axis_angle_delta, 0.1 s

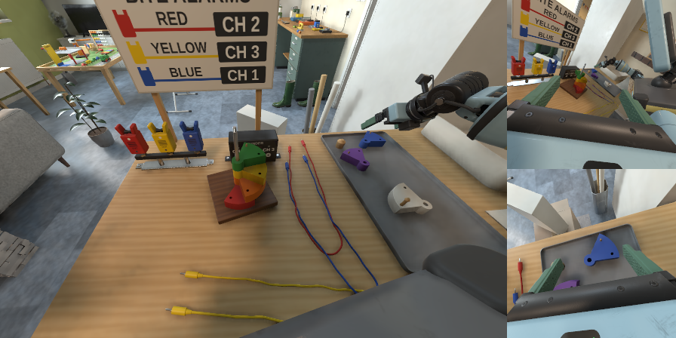R 601 -584 103, 61 -13 -78, -21 -98 -1, 110. L 318 323 328, 46 -88 -7, -85 -46 23, 110. Base. Head -15 46. Camera 219 -21 420, 67 -18 -72, -26 -97 0

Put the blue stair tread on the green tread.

right position: 0.0 -1.6 -1.3; rotation: -0.06 -0.23 0.97 2.1
left position: 0.0 0.0 0.0
base: 0.0 0.0 0.0
head: -0.2 -0.1
